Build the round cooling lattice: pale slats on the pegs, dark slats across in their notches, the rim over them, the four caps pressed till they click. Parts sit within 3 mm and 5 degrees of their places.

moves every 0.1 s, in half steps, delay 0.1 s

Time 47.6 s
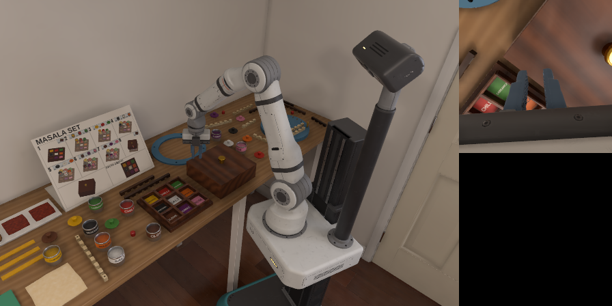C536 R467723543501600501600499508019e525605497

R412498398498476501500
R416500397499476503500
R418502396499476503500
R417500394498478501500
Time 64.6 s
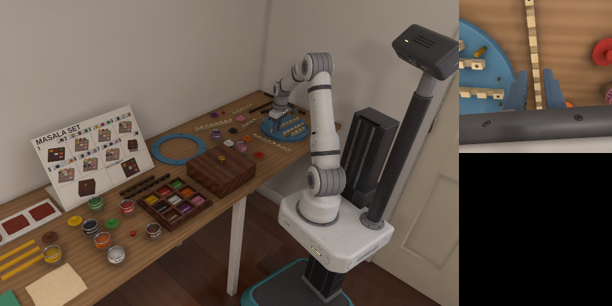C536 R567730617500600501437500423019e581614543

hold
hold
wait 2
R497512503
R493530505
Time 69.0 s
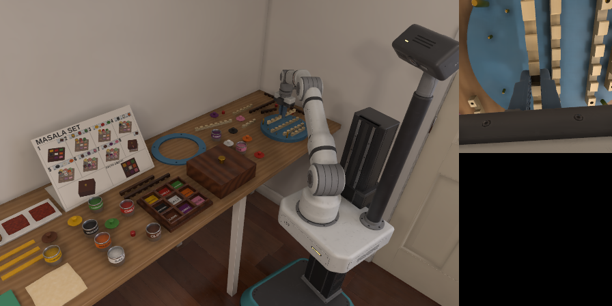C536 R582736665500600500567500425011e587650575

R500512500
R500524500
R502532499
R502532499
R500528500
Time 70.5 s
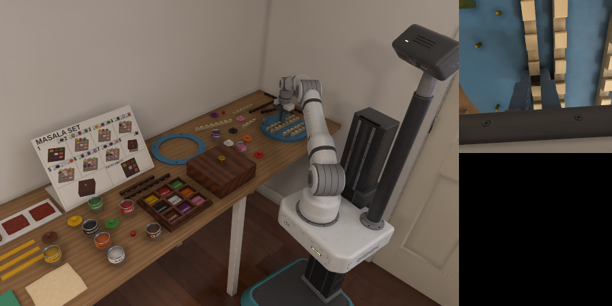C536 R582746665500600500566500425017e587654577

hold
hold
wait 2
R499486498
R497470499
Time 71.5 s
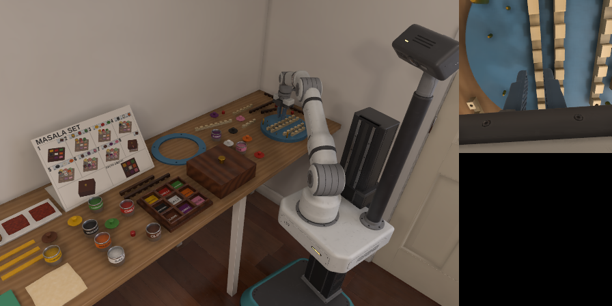C536 R578734665500600500567500426019e584650575

R381478508500494500500
R379494509500494500500
R382508510500492500500
R390518508500492500500
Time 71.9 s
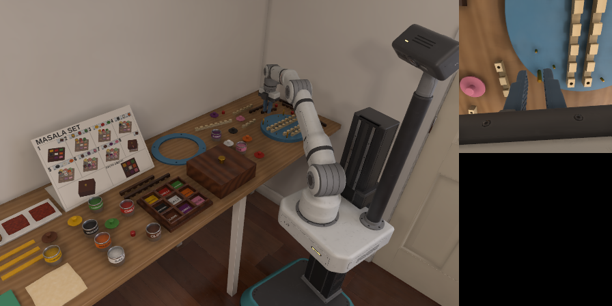C536 R555730667500600500570500429019e572659576

R411530506
R437538505499496503500
R467536504
R486528502
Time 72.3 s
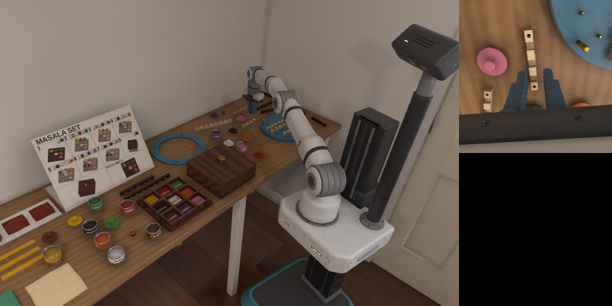C536 R538736668500600500573500432019e564672579

R498512501
hold
R501500502
hold
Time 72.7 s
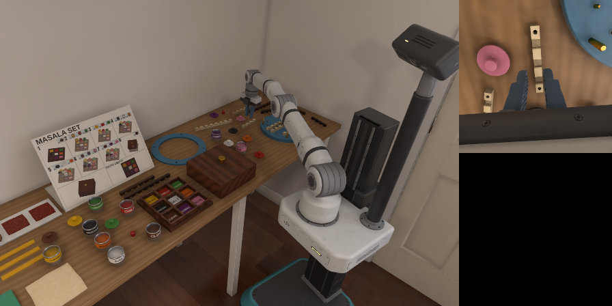C536 R537739668500600500573500432019e564673579

hold
R502514499
R504530498501502497500
R506546498
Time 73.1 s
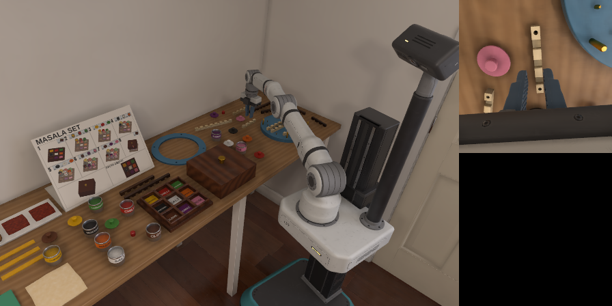C536 R537741668500600500573500432019e564674579

R503552497500502500500
R502544499
R500528500
R500512500
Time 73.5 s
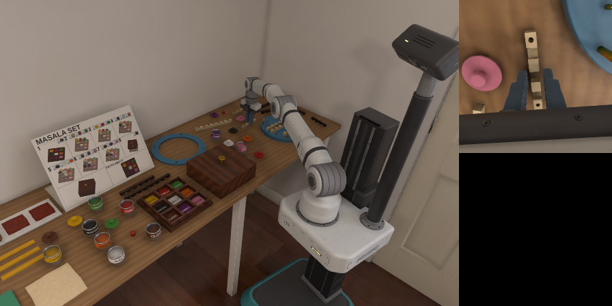C536 R538750668500600500572500431019e564676580

hold
R500500500
R500500500500500500481
hold
hold
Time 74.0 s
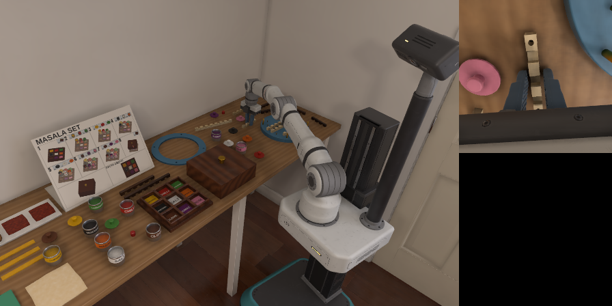C536 R538751668500600500572500431019e564676580

hold
hold
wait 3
R500484500
R500464500
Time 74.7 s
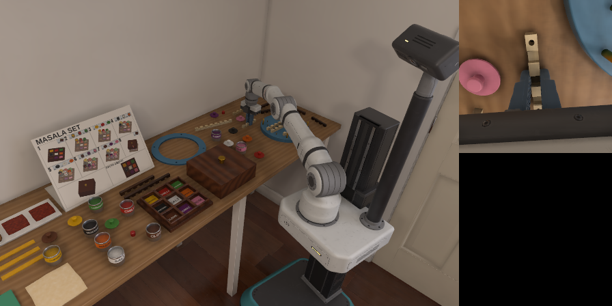C536 R538751668500600500572500431011e564675580

R500432496
R500406491
R498382486500498500500
R496374480
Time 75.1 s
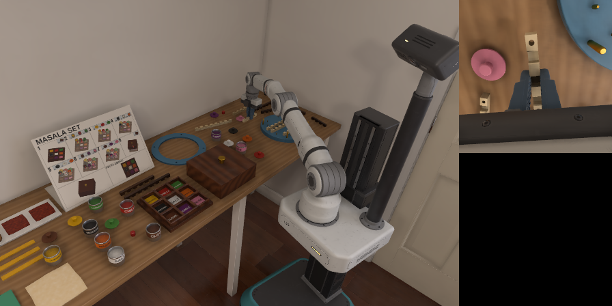C536 R538735667500600500572500431011e565666577

R486374473500494500500
R475382463500488500500
R461406436500484500500
R452432410499482498500
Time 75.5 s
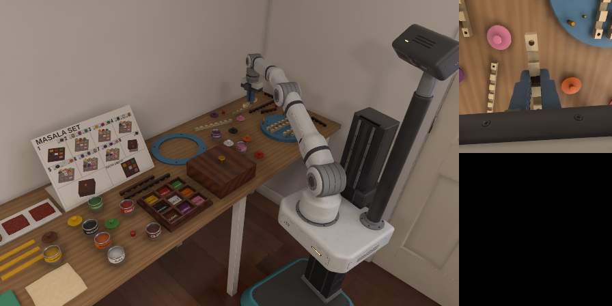C536 R534710661500600501576500435011e563649569

R448462390499480498500
R444484385498478501500
R442498381498478501500
R442500381498476501500
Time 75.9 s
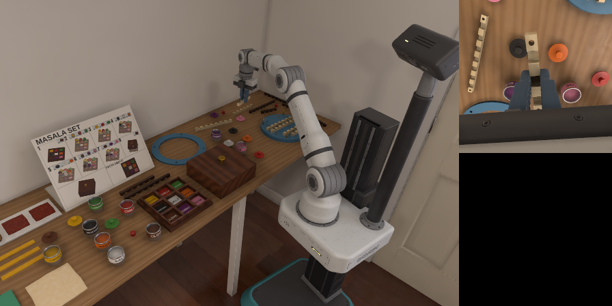C536 R523703638500600500585500447011e561627551

R440500382500474500500
R440500382500474500500
R442500381498474501500
R442500381498474501500
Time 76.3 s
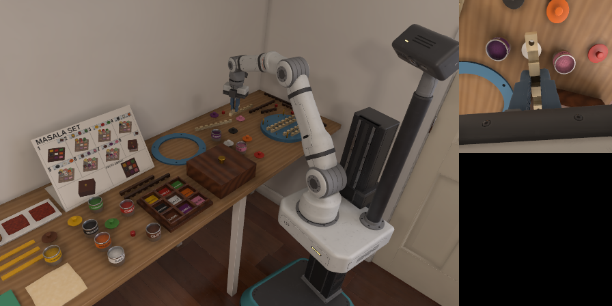C536 R510703613500600501593500464011e559616536

R443500383497472499500
R441500384497472499500
R441500384498472501500
R443500383500472500500
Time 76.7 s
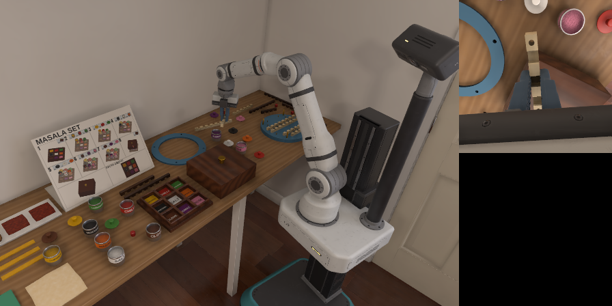C536 R498704589501600500599499483011e557610523

R443500383500472500500
R441500384498474501500
R441500384498474501500
R443500383498474501500
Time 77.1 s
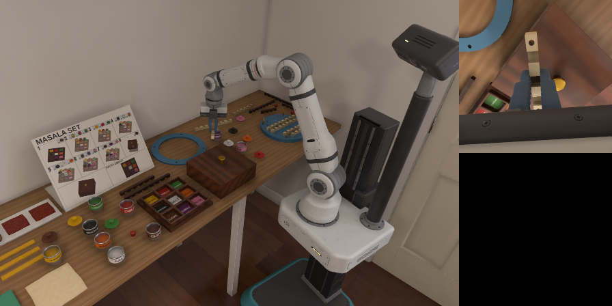C536 R485704564500600500600500503011e554607512

R442500381498476501500
R441498384498478501500
R439498385500478500500
R441500384500480500500
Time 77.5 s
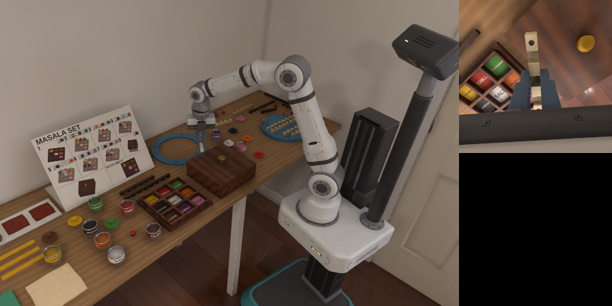C536 R473703540500600500598499521011e550606503

R441500384498482501500
R443500389498484501500
R452500403498486501500
R460500422498490501500
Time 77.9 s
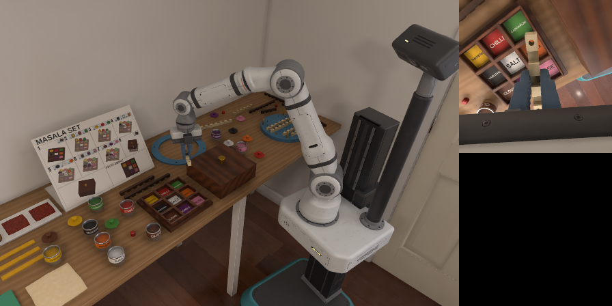C536 R461704516500600501594499533011e545608495

R472498447
R484500468
R492500486
hold
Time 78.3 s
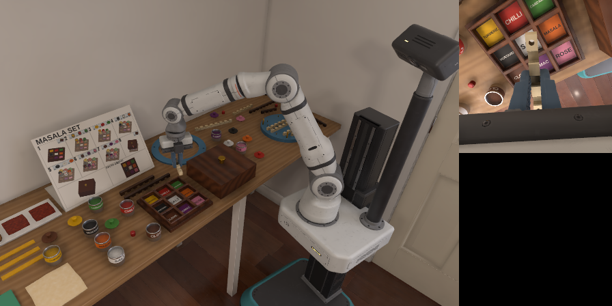C536 R456704506500600500593500536011e542609493

hold
hold
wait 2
R502500499500498500500
R503498501
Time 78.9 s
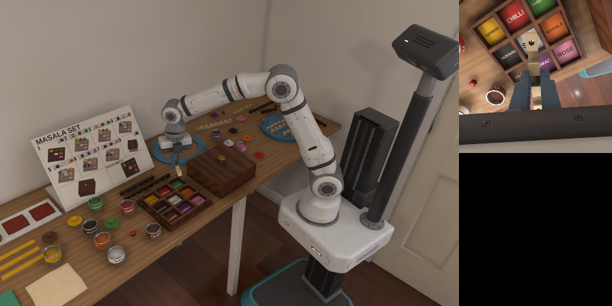C536 R456704506500600500593500536011e542609493

hold
hold
hold
hold
R500500500 B496500495
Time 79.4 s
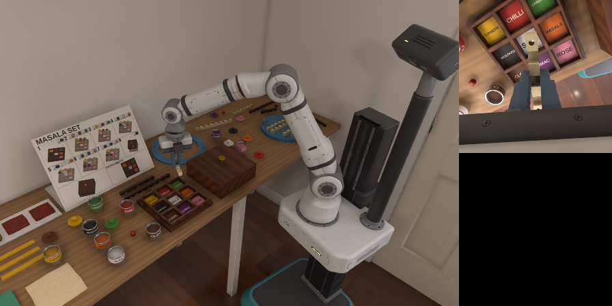C536 R456703506500600500593500537011e542609493

B488500486
B479501472
R504498505 B471501458
B463501447
